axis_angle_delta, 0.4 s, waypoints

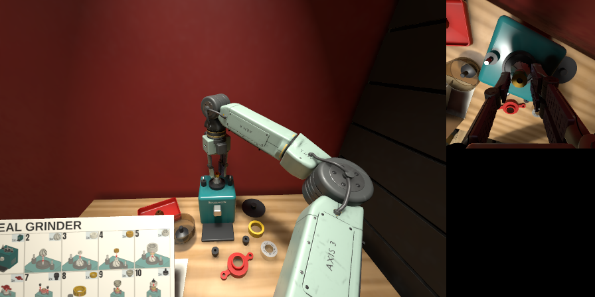R 702 213 214, 0 0 -100, 73 -68 0, 30. Base. Camera 242 30 578, 83 29 -47, 33 -94 0

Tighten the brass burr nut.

position: 0.0 0.0 0.0; rotation: 0.00 0.00 1.00 54.3
